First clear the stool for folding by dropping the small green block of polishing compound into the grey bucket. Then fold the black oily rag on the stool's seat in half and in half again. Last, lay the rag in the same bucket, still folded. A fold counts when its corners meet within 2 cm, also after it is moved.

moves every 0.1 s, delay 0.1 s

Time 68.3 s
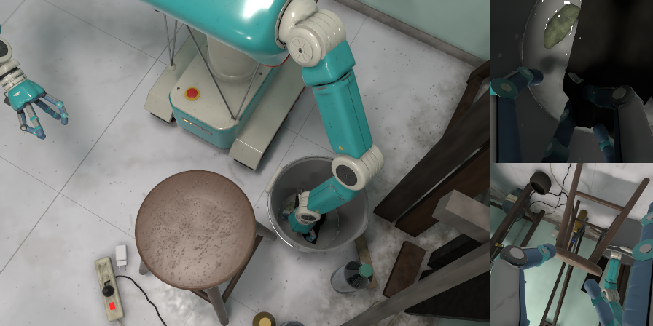C571 R380778367552557436584479550050t500469623i594500610m500532623r408500612e338725468 L541891324491599489565514575007t500525623i548500623m500504624r452500623e566768340

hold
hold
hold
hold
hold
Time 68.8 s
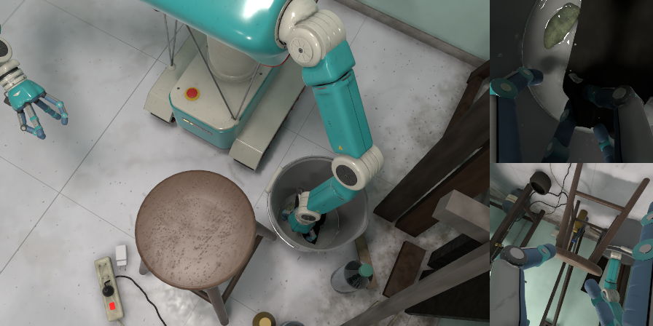C571 R380778367552557436584479550050t500469623i594500610m500532623r408500612e338725468 L541891324491599489565514575007t500525623i548500623m500504624r452500623e566768340

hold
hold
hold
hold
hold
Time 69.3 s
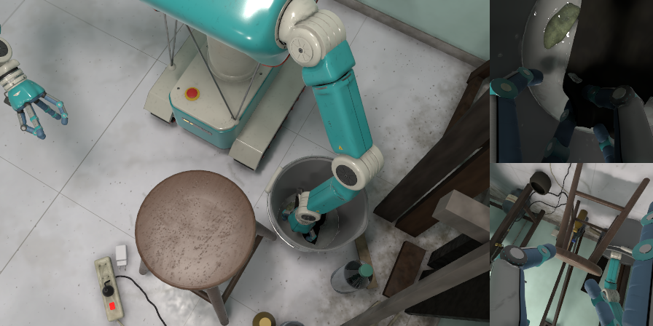C571 R380778367552557436584479550050t500469623i594500610m500532623r408500612e338725468 L541891324491599489565514575007t500525623i548500623m500504624r452500623e566768340

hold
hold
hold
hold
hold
